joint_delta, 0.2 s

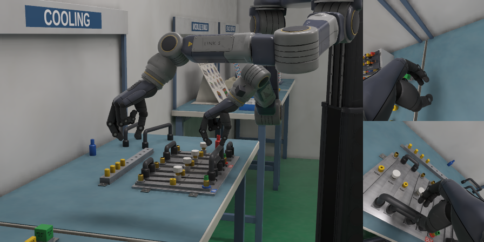R joints -85 6 28 112 -43 -109 71, 325 -26 117, 1 0 -100, 86 -51 1, 24, tips 15 27 124, 24 66 126, 6 66 126, -9 40 61, -22 39 56. L joints 40 78 -90 81 51 -61 48, 622 188 197, 0 0 -100, -100 1 0, 26, tips 15 -26 124, 24 -67 126, 7 -68 126, -9 -40 65, -22 -38 59. Torso joints 671. Base. Camera 788 1361 440, -24 -95 -18, -97 25 0

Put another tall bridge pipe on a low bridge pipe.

R537462521572519491448501t500500500i500501500m500501500r499501503l500500503 L499500500500500499501501t500499500i500500500m500500500r500500500l500500500 B500500500
